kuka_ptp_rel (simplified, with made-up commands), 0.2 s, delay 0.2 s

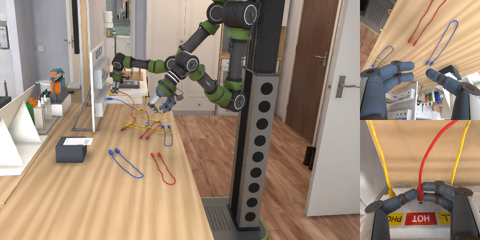R joints 16 33 62 -36 -75 -104, 675 -455 906, 14 0 -99, -7 100 -1, 5, tips 0 -11 128, 12 11 130, -12 11 131. L joints 34 -6 136 11 -87 -163, 424 367 1033, 22 -26 -94, 76 64 0, 20, tips 0 19 130, 12 -18 131, -12 -18 130. Torso joints 687. Base. Camera 488 1662 1429, -11 -94 -31, -99 10 5

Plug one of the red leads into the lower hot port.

R: PTP_REL {A1 -0.06, A2 0.36, A3 -0.71, A4 -0.08, A5 0.25, A6 0.27}
R: GRIP(0.0)
L: GRIP(21.2)
